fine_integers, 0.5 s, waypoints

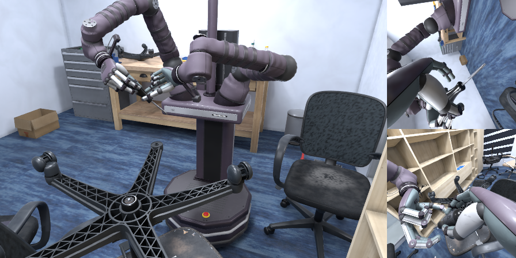R 597 -94 1133, -26 73 -64, 94 33 0, 26, tips 15 19 140, 24 57 140, 6 62 139, -9 37 57, -23 36 52. L 583 -64 1105, 30 -83 -47, 94 34 0, 66, tips 15 -1 139, 24 -82 140, 7 -82 141, -9 -32 70, -23 -32 63. Camera 1365 404 1370, -86 -32 -41, -34 94 0
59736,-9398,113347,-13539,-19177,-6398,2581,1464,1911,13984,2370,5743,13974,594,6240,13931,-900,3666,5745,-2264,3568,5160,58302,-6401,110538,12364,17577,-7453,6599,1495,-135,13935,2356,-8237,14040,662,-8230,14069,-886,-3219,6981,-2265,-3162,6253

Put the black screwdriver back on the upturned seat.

59698,-9245,113357,-13539,-19180,-6399,1067,1582,4496,13287,2218,5124,13770,595,4887,13372,-894,3651,5746,-2263,3572,5154,58307,-6384,110564,12354,17576,-7452,6603,1498,-133,13931,2352,-8234,14043,663,-8226,14074,-887,-3212,6920,-2267,-3161,6261
